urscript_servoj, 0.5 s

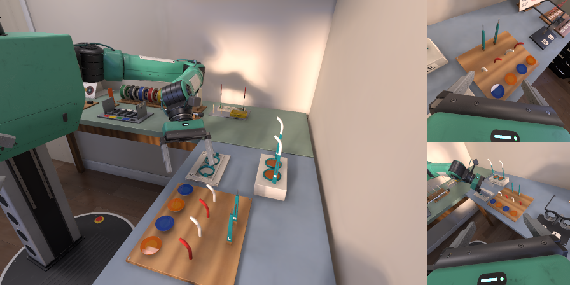R joints 29 49 3 141 -90 83 6, 434 -203 266, 44 72 -53, 84 -55 -5, 110. L joints 75 52 -81 123 -121 54 38, 576 109 111, 50 -49 -71, -65 -76 6, 110. Torso joints 547. Base. Camera 839 -321 456, -37 80 -48, 90 43 2
servoj([0.5131, 0.8586, 0.0534, 2.4619, -1.5640, 1.4399, 0.1055]) # right
rq_move(0) # right
servoj([1.3173, 0.9041, -1.4072, 2.1480, -2.1143, 0.9370, 0.6612]) # left
rq_move(0) # left
set_torso([0.547])
set_base([0.000, 0.000, 0.0000])

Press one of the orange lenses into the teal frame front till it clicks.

servoj([0.5151, 0.8587, 0.0534, 2.4621, -1.5628, 1.4401, 0.1068]) # right
servoj([1.3886, 0.7342, -1.4871, 2.1030, -2.1410, 1.0168, 0.7105]) # left
